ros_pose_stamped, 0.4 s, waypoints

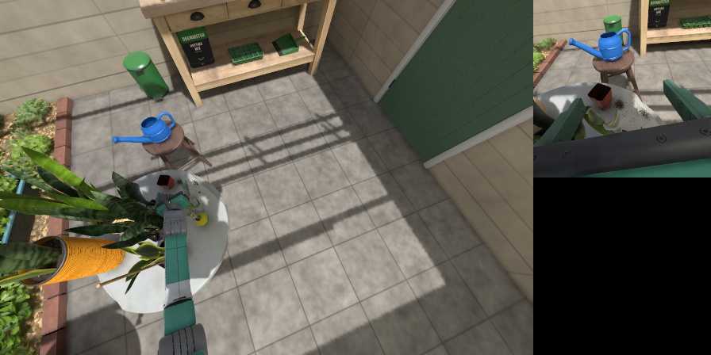R 470 432 775, 79 45 -41, 53 -84 10, 110. Camera 256 3 1523, 36 2 -93, 5 -100 0
pose: {position: {x: 0.4705, y: 0.4320, z: 0.7753}, orientation: {x: -0.799, y: -0.257, z: -0.532, w: 0.111}}
gripper: {position: 0.1096}

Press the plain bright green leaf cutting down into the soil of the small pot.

pose: {position: {x: 0.4708, y: 0.4317, z: 0.7733}, orientation: {x: -0.803, y: -0.255, z: -0.526, w: 0.112}}
